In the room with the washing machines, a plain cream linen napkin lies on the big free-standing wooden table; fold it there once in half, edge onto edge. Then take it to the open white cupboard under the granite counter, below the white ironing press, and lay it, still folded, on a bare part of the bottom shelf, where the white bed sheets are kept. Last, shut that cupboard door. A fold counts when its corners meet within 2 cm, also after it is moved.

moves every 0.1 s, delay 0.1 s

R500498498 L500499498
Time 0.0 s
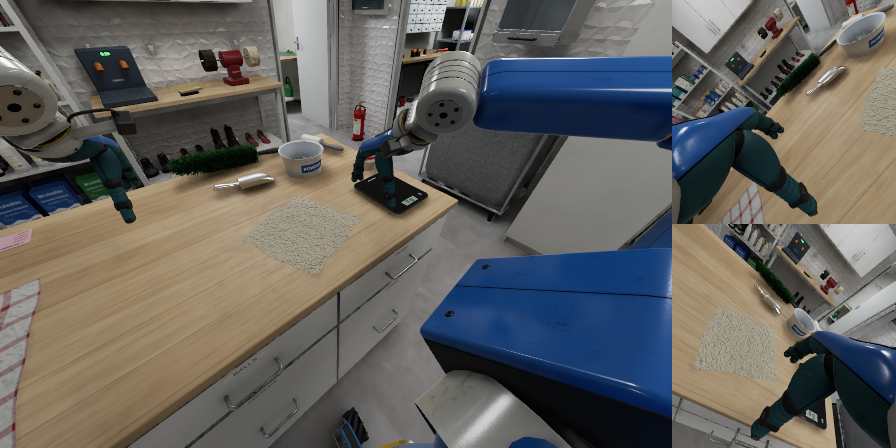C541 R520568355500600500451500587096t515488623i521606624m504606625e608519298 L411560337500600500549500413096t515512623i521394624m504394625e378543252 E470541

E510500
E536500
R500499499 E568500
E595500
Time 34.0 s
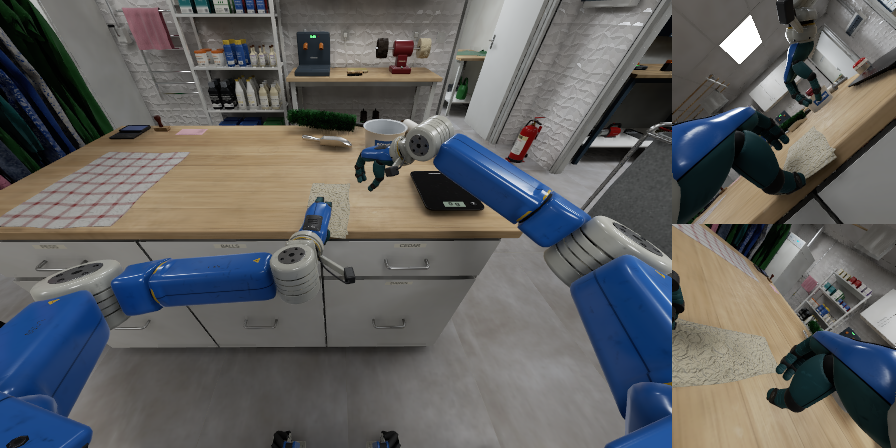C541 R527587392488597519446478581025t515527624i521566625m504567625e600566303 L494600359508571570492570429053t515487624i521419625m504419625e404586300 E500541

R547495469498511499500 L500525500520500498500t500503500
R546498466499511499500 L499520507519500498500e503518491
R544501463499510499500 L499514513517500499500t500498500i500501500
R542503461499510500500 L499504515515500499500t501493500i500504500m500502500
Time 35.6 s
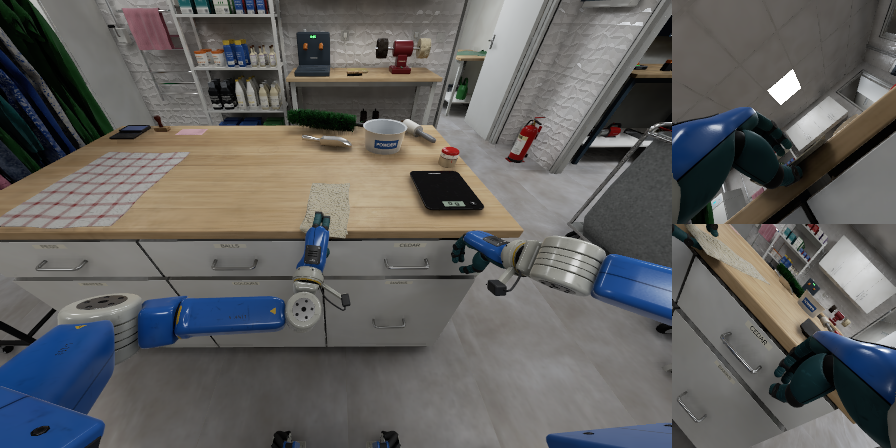C541 R576617339496597524483476596008t515536623i521559625m504559625e635553243 L493605365511534593496594466025t515474625i521433625m504435625e406596296 E500541

R503542460505503500500t500497501i500502501m499500500 L499502498t500495500i500504500m500505500
R503542459505503501500t500498501i500501501m500501500 L500502498t500495500i500503500m500504500
R504542459505503501500 L499502498t500495500i500504500m500505500
R504542459506503500500 L499502498t500495500i500504500m500504500
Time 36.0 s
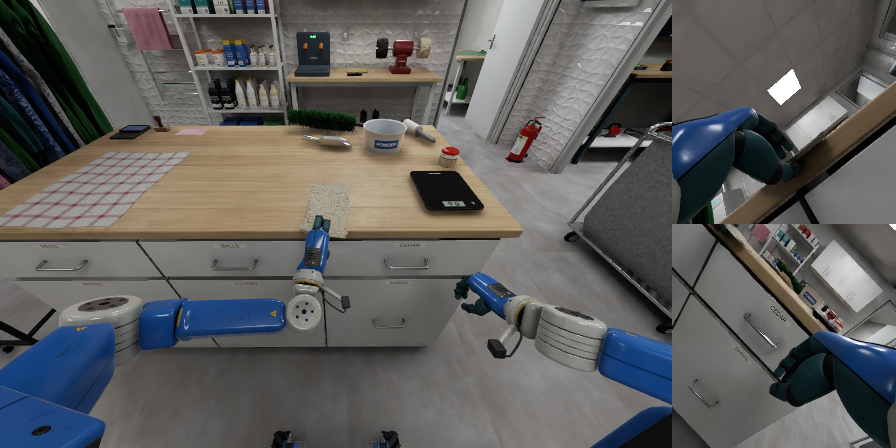C541 R577632326495595530486470594010t515535624i521560626m504559625e635560233 L494606365511534593496594466016t515469625i521437625m504439625e406596295 E500541

R504542459506503500500 Lt500495500i500504500m500505500
R504542459505503500500 L499501499t500494500i500504500m500505500
R504541460505503500500 L499501499t500494500i500504501m500505500
R502537464505502500500 L499501499t500493499i500504500m500505500
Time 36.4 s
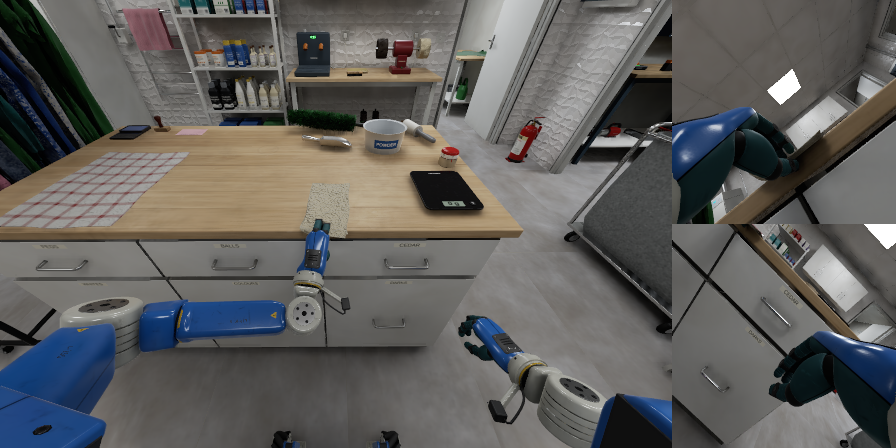C541 R579650309496593537491462592011t515534624i521560626m504560625e626581205 L493607365511534593496594466005t515464625i521442626m504446626e406597295 E500541

R502531470504502500500 Lt500493499i500505500m500505500
R501519482e478515473 Lt500492499i500506499m500507499
Re492505490 Lt500495500i500506500m500502499
R500500499 Lt500497499i500507499
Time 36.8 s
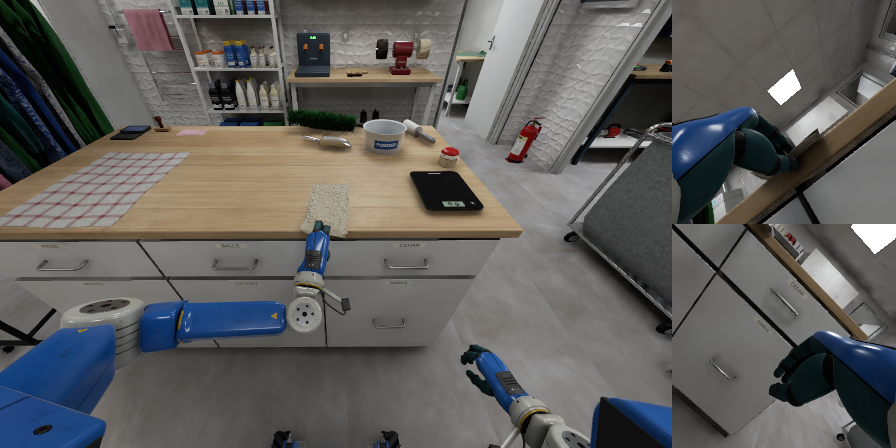C541 R580659301497591541493459591011t515534624i521560626m504560625e616589193 L494607365511534593496594466001t515462626i521445626m504446627e407597296 E500541

L499501500i500508498
Lt501481493i499512495m501509496
Lt503467486i498520491m501513494
R499502497501500500500 L499498501498500500500t505457477i497527485m501517491
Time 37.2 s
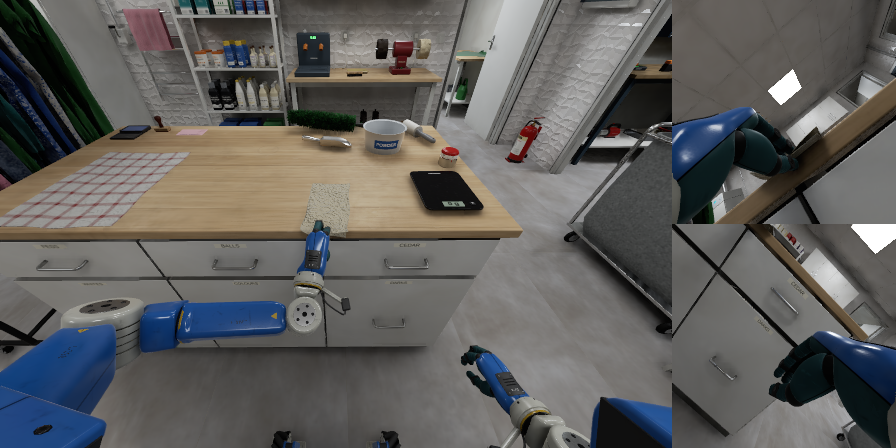C541 R580659301497591541493459591011t515534624i521560626m504560625e616589192 L494607365511534594496594467000t515462625i521446627m504446627e407597295 E500541

R500506493 L499495502496500500500t505459478
R500507492501501500500 L498488503493500501500e496489505
L499481505491500501500i498527486e495484508
L499473507488500502500e494478511
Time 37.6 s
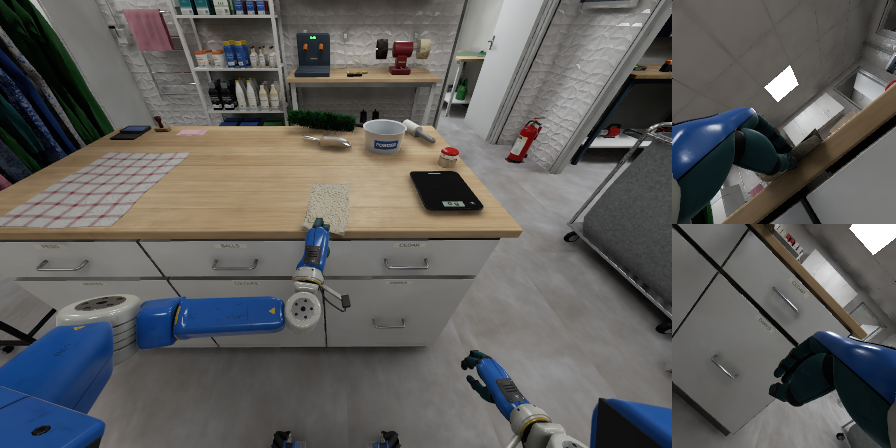C541 R580662299497591542493458591011t515534624i521560626m504560625e612591189 L493604365510541591495591459000t515460625i521447626m505447627e405594297 E500541

L499466508486500502500e494475513
L499461504485501502500e494472513
L498458501485501501500t504465482i497524488m500514492e495469513
L497455500486501501500t503472487i498519491m500512493e495466513
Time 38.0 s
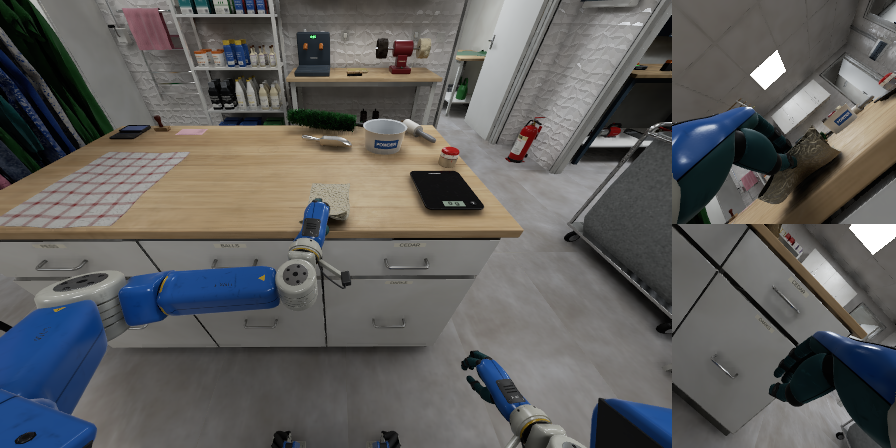C541 R580662299497591542493458591011t515534624i521560626m504560625e612591188 L493593367510556582493583445000t515460625i522447626m505447627e404587300 E500541

L495454499487500501500t502479492i498514494m499510495e496465512
L495452498487500502500m497510495e497463512
L495451497487501502500e497463510
L495452496488501502500e499464509
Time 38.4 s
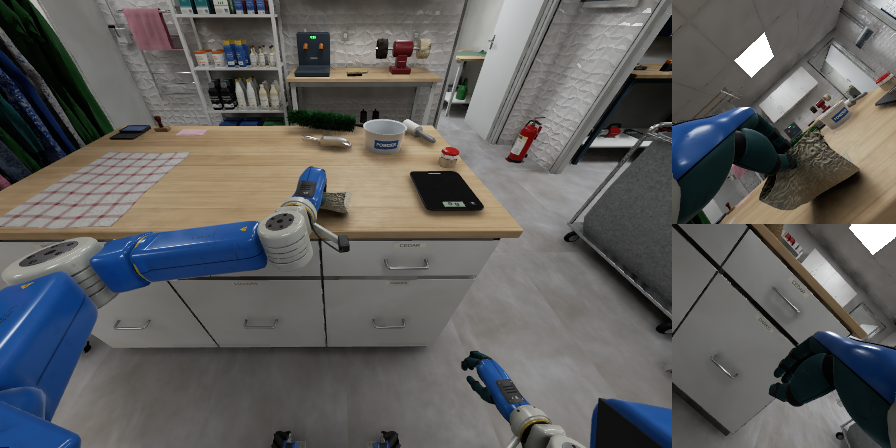C541 R580662299497591542493458591011t515534624i521560626m504560625e612591188 L492574367509571570490570429000t514460625i520446626m503447627e402570306 E500541

L495452496488501501500e501464508
L495451497487501501500t503479492e504464508
L495452497487501501500e506465507
L495455497488501501500e505466506
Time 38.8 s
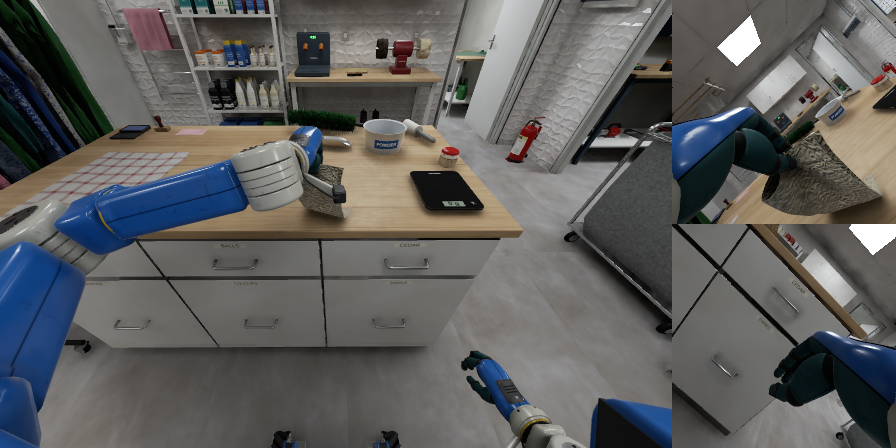C541 R580661299497591542493458591011t515534624i521560626m504560625e613591188 L490556365508582557488557419000t514460625i520446626m503447627e403556309 E500541

L496460497490501501500
L496470497493500501500
L497479498495500501500
L498488499
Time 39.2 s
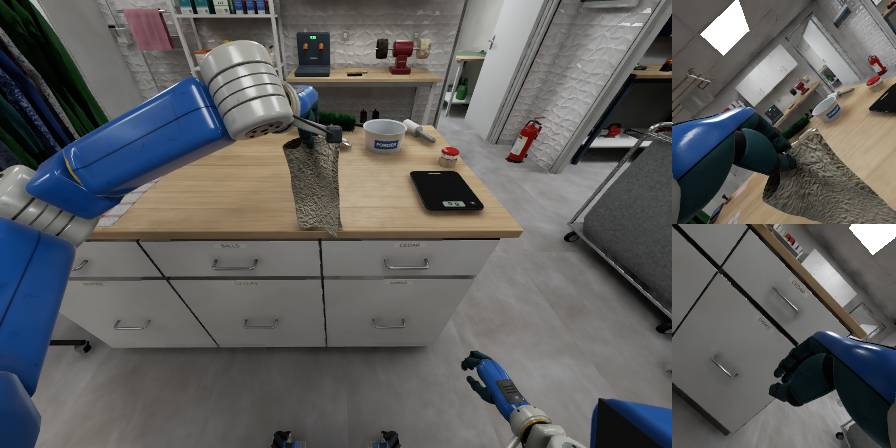C541 R580662299497591542493458591011t515534624i521560626m504560625e612591188 L489544364507588547487548413000t514460625i520446626m503447627e405547310 E500541

hold
hold
hold
hold
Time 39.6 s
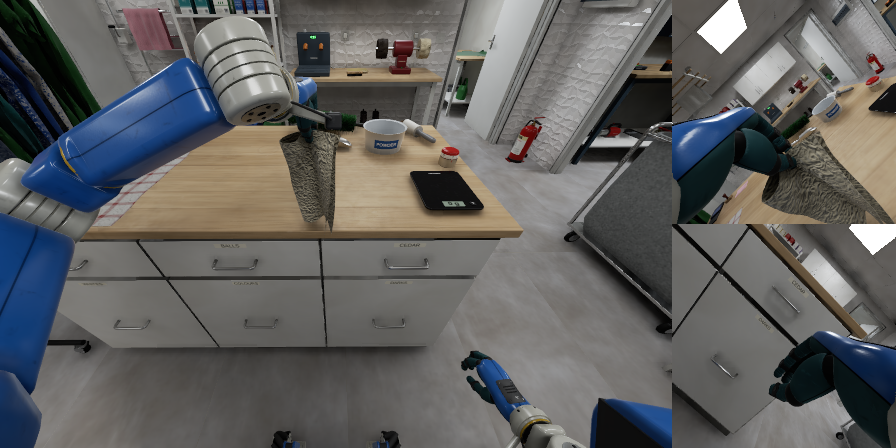C541 R580662299497591542493458591011t515534624i521560626m504560625e612591188 L488543364507588547487547413000t514460625i520446626m503447627e405546310 E500541

hold
R499499500
R498499500 L498499499
hold
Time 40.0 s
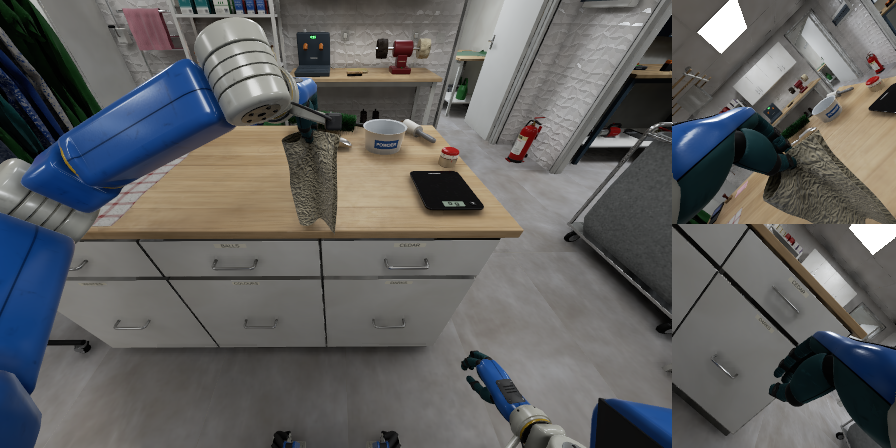C541 R580662299497591542493458591011t515534624i521560626m504560625e612591188 L488543364507588547487547413000t514460625i520446626m503447627e405546310 E500541

hold
hold
hold
hold
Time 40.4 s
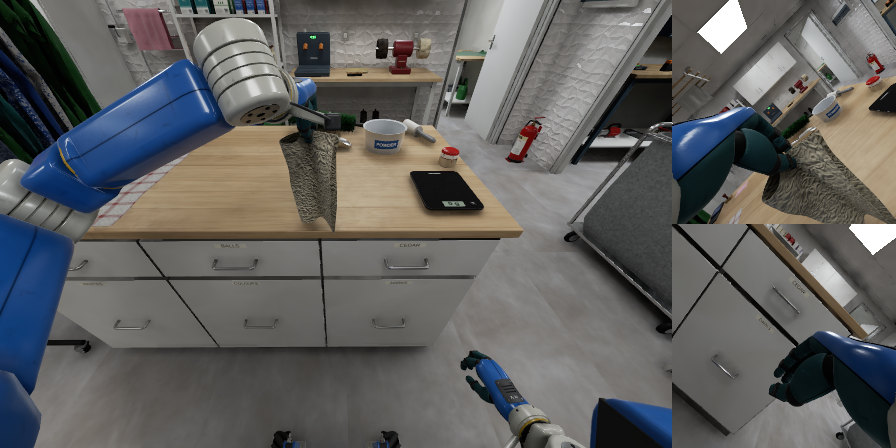C541 R579662299497591542493458591011t515534624i521560626m504560625e612591188 L488543364507588547487547413000t514460625i520446626m503447627e405546310 E500541

hold
L497501495499500500500
L493503491498500500500
L487507485497500500500
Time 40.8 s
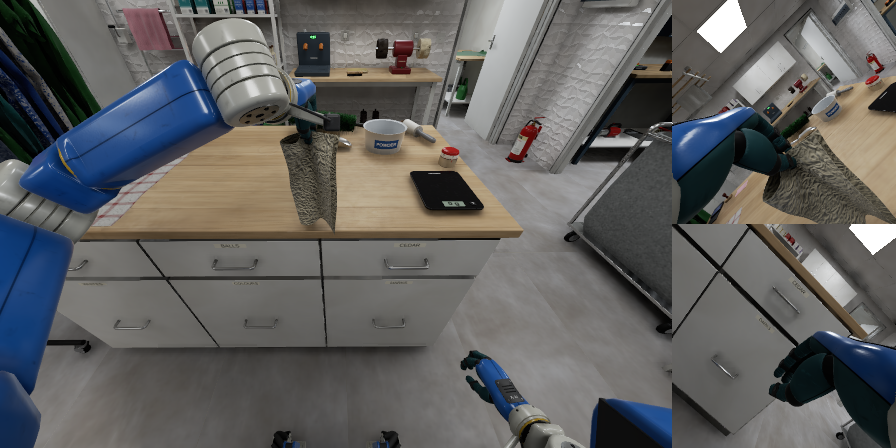C541 R579662299497591542493458591011t515534624i521560626m504560625e612591188 L487544363507589546487546412000t514460625i520446626m503447627e404546310 E500541

L482510480497500500500
L478517476497500500500
L476523476497500501500
L478530481
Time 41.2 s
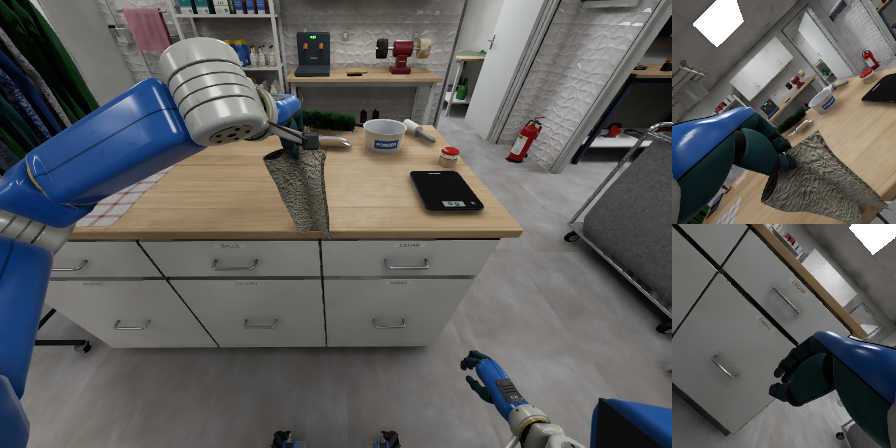C541 R579662299497591542493458591011t515534624i521560626m504560625e612591189 L480550355506590542486543411000t514460625i520446626m503447627e396550305 E500541

L481534487499500500500
L484539493501500500500e477520479
L485542497502500500500
L486544498502500500500
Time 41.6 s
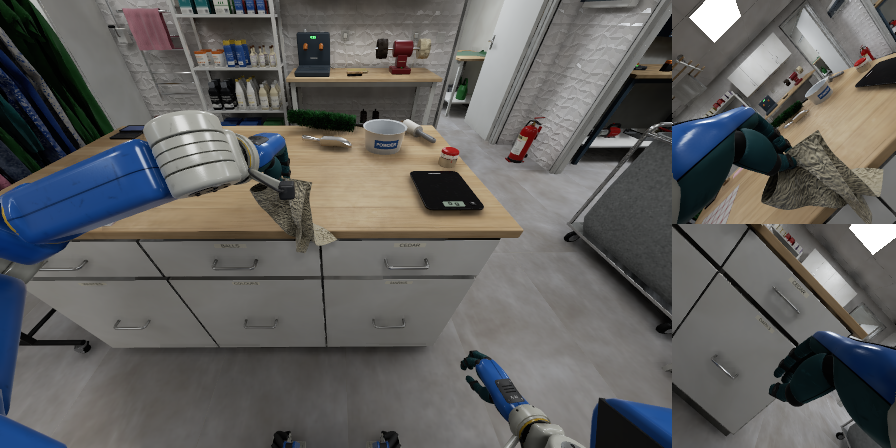C541 R579662299497591542493458591011t515534624i521560626m504560625e613591189 L473565352506590543486543411000t514460625i520446626m503447627e387558297 E500541

L487545499503500499500
L488544498504500499500
L489544497506499499500
L490545495508499499500
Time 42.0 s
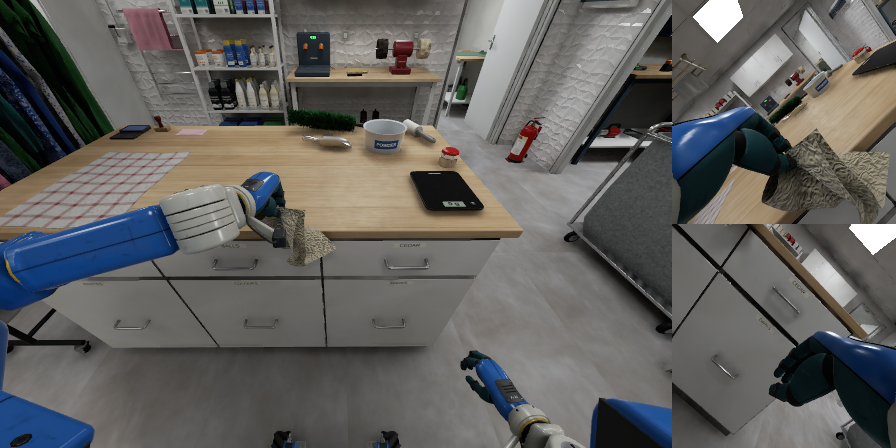C541 R580662299497591542493458591011t515534624i521560626m504560625e613591189 L469581352507588546487547413000t514460625i520446626m503447627e383565290 E500541

L491546493511498499500e491532474
L493545491514498498500e494535472
L495544490515498498500
L496541491515498498500
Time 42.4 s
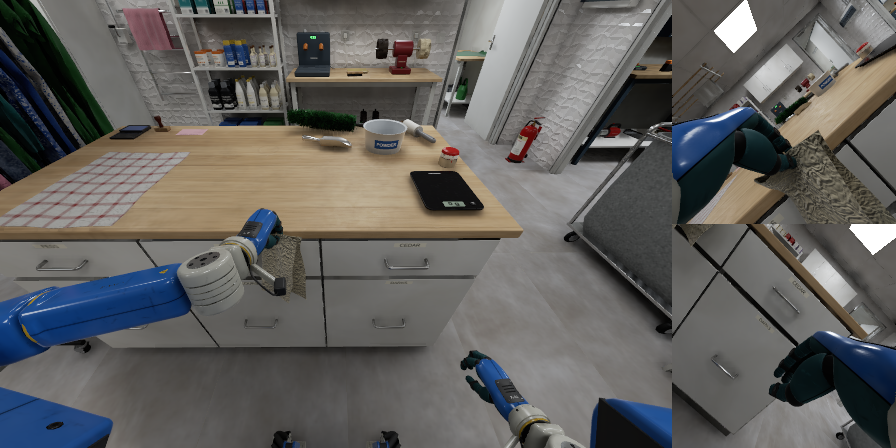C541 R580662299497591542493458591011t515534624i521560626m504560625e613591189 L466601350508579561491562422000t514460625i520446626m503447627e379582277 E500541

L496534492513498499500
L497525494510499499500
L498516496507499500500
L499507498
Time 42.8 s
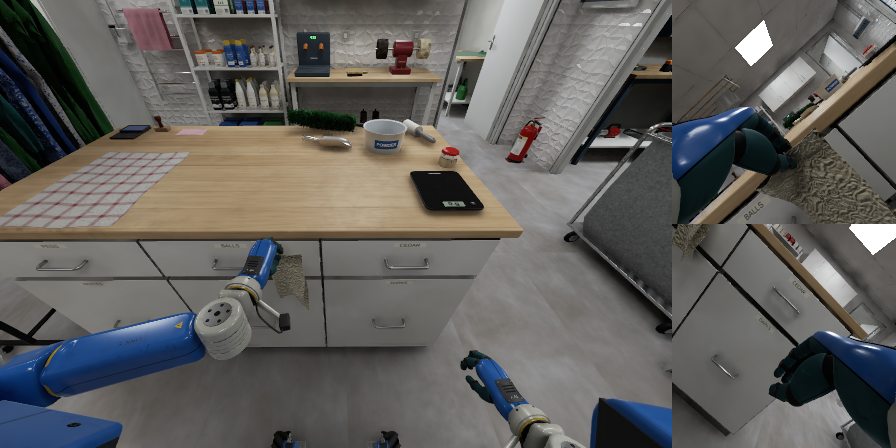C541 R580662299497591542493458591011t515534624i521560626m504560625e613591189 L465612348508569572493572431000t514460625i520446626m503447627e380593269 E500541

hold
L500499499
hold
hold
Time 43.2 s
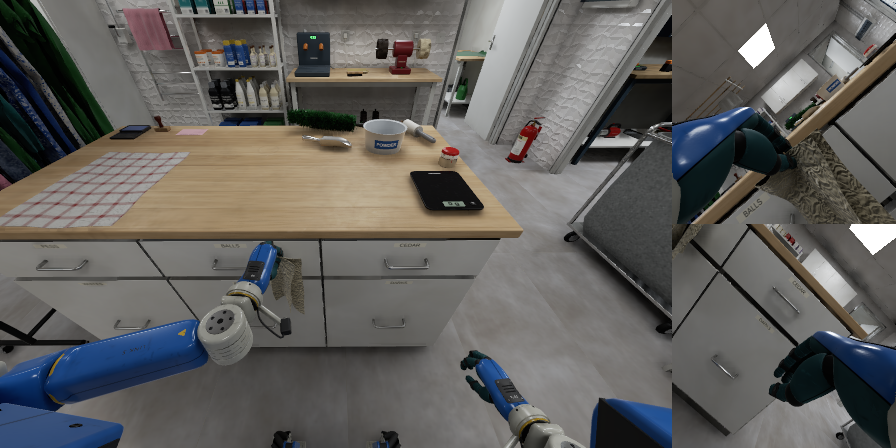C541 R580662299497591542493458591011t515534624i521560626m504560625e613591189 L465613348507569572493573432000t514460625i520446626m503447627e380594268 E500541

hold
B500500504
B500500509
B500500516
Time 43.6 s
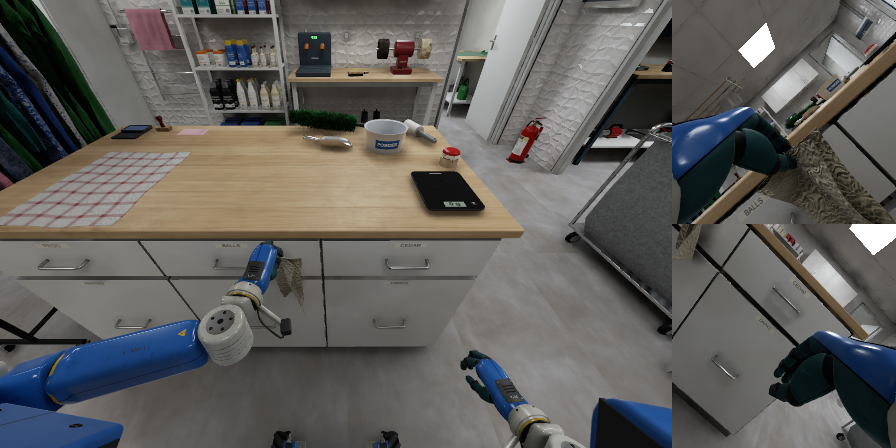C541 R579662299497591542493458591011t515534624i521560626m504560625e613591189 L465612348507569572493573432000t514460625i520446626m503447627e380594268 E500541

B500500522
B500500529
B500500535
B500500542
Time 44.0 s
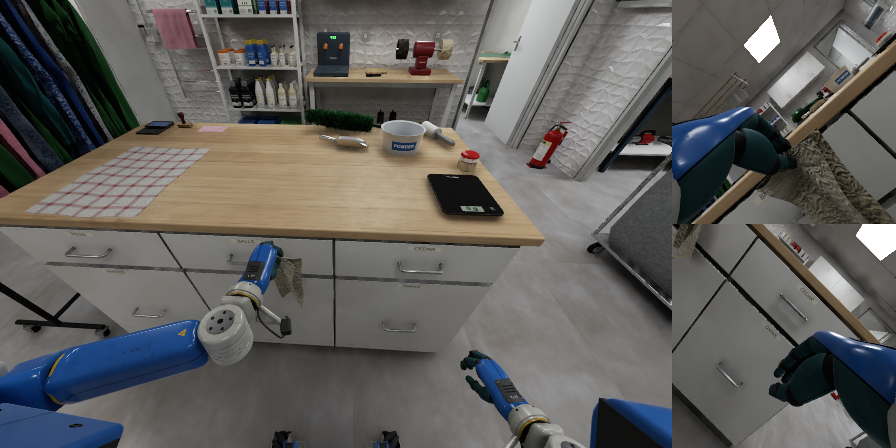C541 R579662299497591542493458591011t515534624i521560626m504560625e613591189 L465612348507569572493573432000t514460625i520446626m503447627e380593268 E500541

B500500547
B500500553
B500500558
B500500564
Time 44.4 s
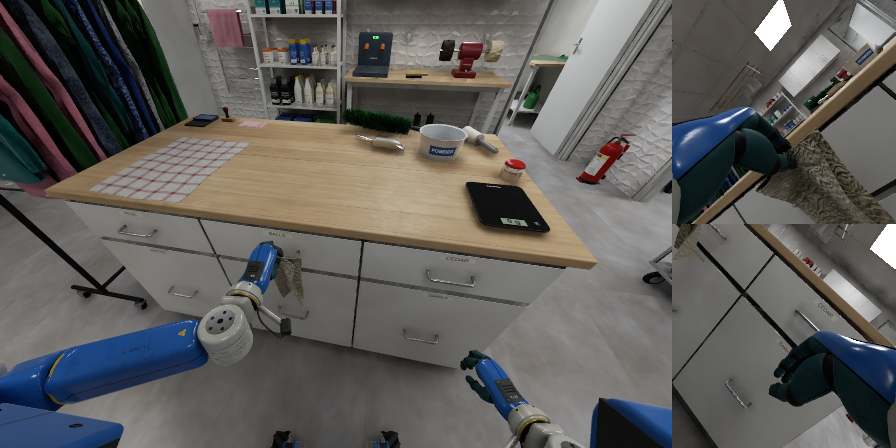C541 R579662299497591542493458591011t515534624i521560626m504560625e612591186 L465612348507569572493573432000t514460625i520446626m503447627e381593271 E500541

B500500568
B500500572
B500500575
B500500578
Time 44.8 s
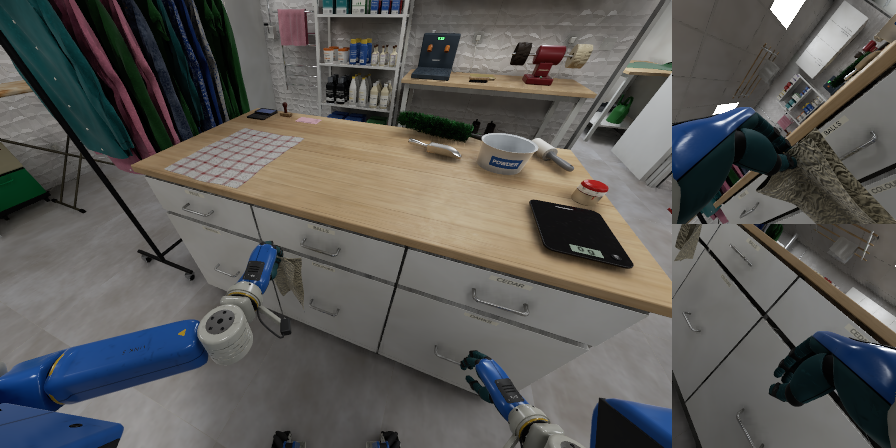C541 R580662299497591542493458591011t515534624i521560626m504560625e612591186 L465612348507569572493573432000t514460625i520446626m503447627e381593271 E500541

B500500582
B500500584
B500500587
B500500587
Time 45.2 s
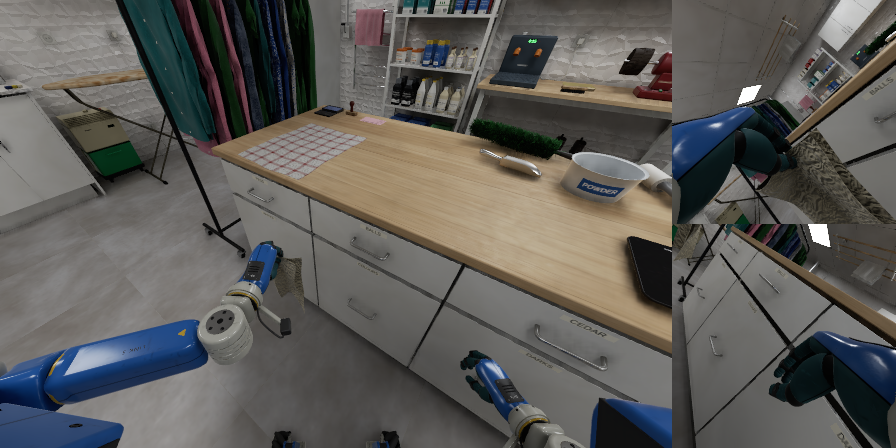C541 R580662299497591542493458591011t515534624i521560626m504560625e613591189 L465612348507569572493573432000t515460625i520446626m503447627e380593268 E500541

B500500589
B500500590
B500500589
B500500588
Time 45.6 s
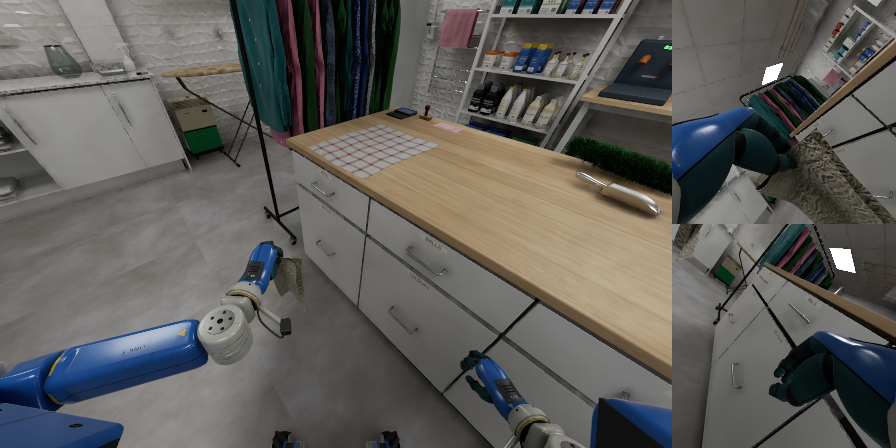C541 R580662299497591542493458591011t515534624i521560626m504560625e612591185 L465612348507569572493573432000t515460625i520446626m503447627e382593272 E500541

B500500588
B500500588
B500500585
B500500582
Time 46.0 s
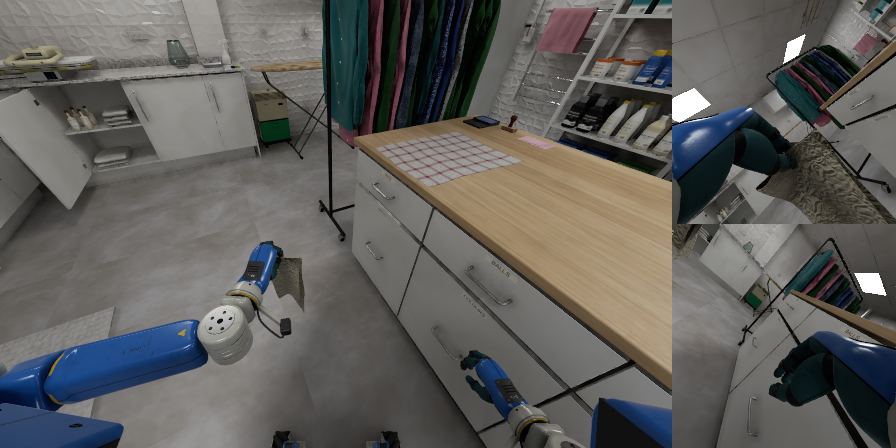C541 R580662299497591542493458591011t515534624i521560626m504560625e612591185 L465612348507569572493573432000t515460625i520446626m503447627e382593272 E500541

B500500580
B500500576
B500500572
B500500568
